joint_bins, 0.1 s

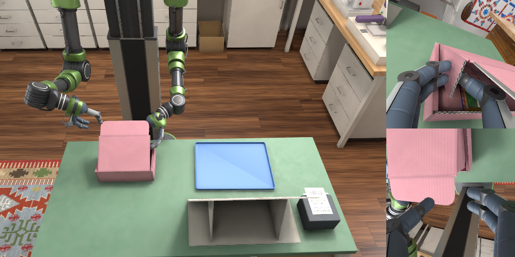R joints 7 7 112 70 -112 125, 447 -90 1082, -18 35 -92, -11 -94 -34, 48, tips 0 -33 145, 12 32 146, -12 32 147. L joints 1 -25 102 92 -54 16, 471 131 958, 89 -25 -37, -14 -94 31, 0, tips 0 8 145, 12 -7 146, -12 -8 146. Torso joints 750. Base. Camera 1308 270 1971, -68 4 -74, 4 100 1

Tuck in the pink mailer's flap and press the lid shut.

118 133 119 127 132 139 97 128 128 128 128 128 128 128 128 128 128 128 128 128 128 128 0 128 128 128 128 128 128 128 128 128 128 128 128 128
